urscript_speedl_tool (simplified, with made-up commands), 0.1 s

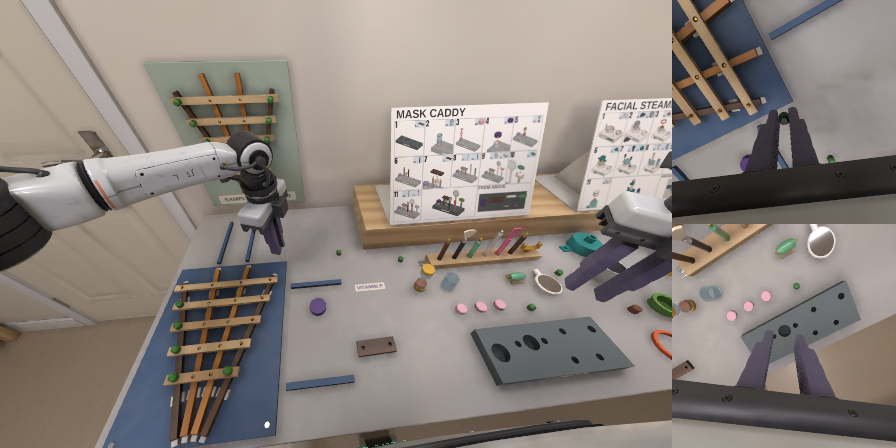R 430 345 195, 0 100 1, 86 0 -51, 30. L -150 447 367, 0 100 1, 22 -1 98, 14. Base. Head -7 45. Camera 543, 0 71 71, 100 0 0

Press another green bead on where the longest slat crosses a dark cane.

right: speedl(in_tool([0.000, 0.000, 0.000, 0.00, 0.00, 0.00]), a=5)
right: rq_move(195)
left: speedl(in_tool([0.249, -0.146, 0.000, -0.03, -0.01, 0.00]), a=5)
left: rq_move(255)
set_base([0.000, 0.000, 0.00])
set_head([0.00, 0.00])
